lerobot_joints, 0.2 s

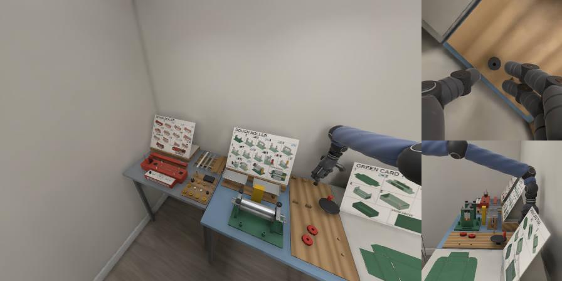R joints 90 18 -127 37 -65 28 -19, 1039 -369 83, 0 0 -100, -69 72 0, 32, tips 0 -28 177, 15 27 178, -15 27 178. Torso joints 793. Base. Camera 140 31 828, 75 35 -56, 42 -91 -1
{"j1.pos": 89.7, "j2.pos": 18.1, "j3.pos": -127.0, "j4.pos": 36.6, "j5.pos": -65.2, "j6.pos": 28.4, "j7.pos": -18.7, "grip.pos": 21, "thumb_x.pos": 0.0, "thumb_y.pos": -27.9, "thumb_z.pos": 176.9, "index_x.pos": 15.2, "index_y.pos": 27.1, "index_z.pos": 177.6, "middle_x.pos": -15.2, "middle_y.pos": 26.7, "middle_z.pos": 177.9, "t1.pos": 793.1, "forward.pos": 0.0, "left.pos": 0.0, "turn_left.pos": 0.0}

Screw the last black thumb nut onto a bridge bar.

{"j1.pos": 88.3, "j2.pos": 17.6, "j3.pos": -126.8, "j4.pos": 35.3, "j5.pos": -64.6, "j6.pos": 28.3, "j7.pos": -18.0, "grip.pos": 21, "thumb_x.pos": 0.0, "thumb_y.pos": -27.9, "thumb_z.pos": 177.0, "index_x.pos": 15.2, "index_y.pos": 26.9, "index_z.pos": 177.6, "middle_x.pos": -15.2, "middle_y.pos": 26.7, "middle_z.pos": 178.0, "t1.pos": 793.0, "forward.pos": 0.0, "left.pos": 0.0, "turn_left.pos": 0.0}
